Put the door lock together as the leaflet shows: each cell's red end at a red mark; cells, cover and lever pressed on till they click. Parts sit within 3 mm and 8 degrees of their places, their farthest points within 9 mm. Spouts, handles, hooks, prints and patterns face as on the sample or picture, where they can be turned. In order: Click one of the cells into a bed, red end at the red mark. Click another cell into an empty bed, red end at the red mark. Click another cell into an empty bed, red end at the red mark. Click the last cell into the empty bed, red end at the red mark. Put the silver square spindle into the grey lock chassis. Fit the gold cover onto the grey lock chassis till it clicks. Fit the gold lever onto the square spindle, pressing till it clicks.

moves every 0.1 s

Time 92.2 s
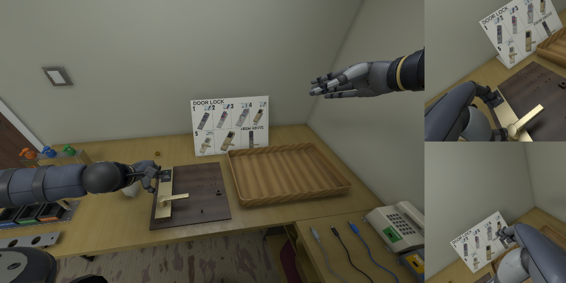C542 R563546349422552534549519585096t515488623i521606624m504606625r487607622l472604602e622573264 L449624331519598503501503400044t515482625i523424626m506423625r491460564l479461558e367560272

L499480501r500500502
L500491501
hold
hold
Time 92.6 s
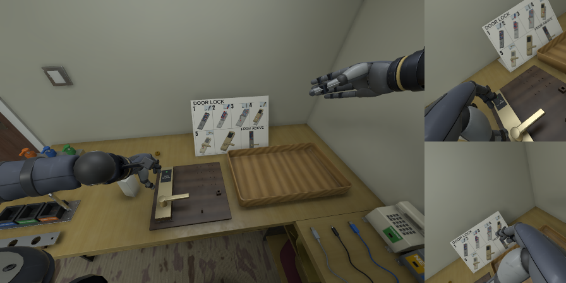C542 R563546349422552534549519585096t515488623i521606624m504606625r487607622l472604602e622573264 L449618331519598503501502400045t515483625i523423626m507423625r491460566l478461559e367559271

hold
hold
hold
hold
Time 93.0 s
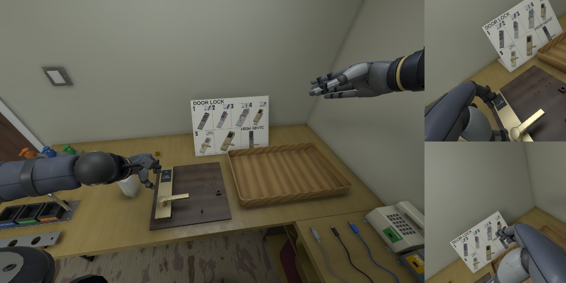C542 R563546349422552534549519585096t515488623i521606624m504606625r487607622l472604602e622573264 L449618331519598503501502400045t515483625i523423626m507423625r491460566l478461559e367559271

hold
hold
hold
hold
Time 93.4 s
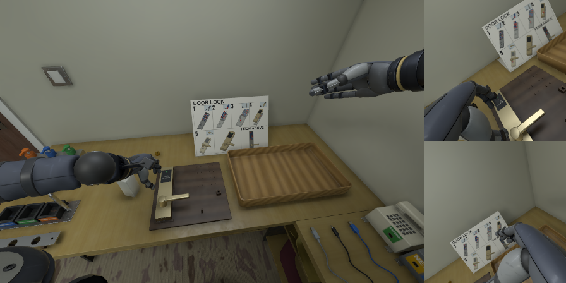C542 R563546349422552534549519585096t515488623i521606624m504606625r487607622l472604602e622573264 L449618331519598503501502400045t515483625i523423626m507423625r491460566l478461559e367559271

done
